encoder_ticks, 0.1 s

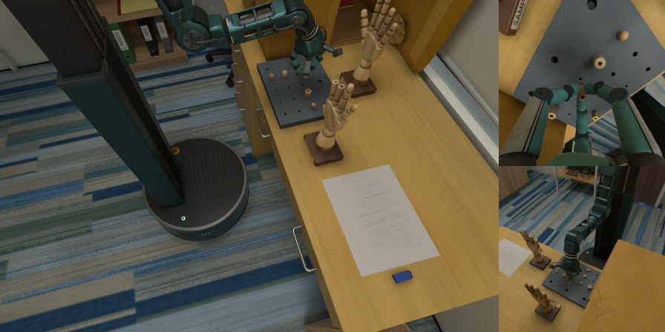R joints 4 7 93 11 -62 163, 491 -13 834, 0 0 -100, -98 -18 0, 10, tips 0 -13 152, 11 6 152, -13 8 152. Torso joints 753. Base. Camera 163 -687 1512, 8 48 -87, 97 -23 -3
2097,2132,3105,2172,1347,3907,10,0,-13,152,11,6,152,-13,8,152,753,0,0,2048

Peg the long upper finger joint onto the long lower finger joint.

2133,2143,3195,2172,1245,3914,0,0,-2,147,-2,-1,144,-1,1,145,753,0,0,2048
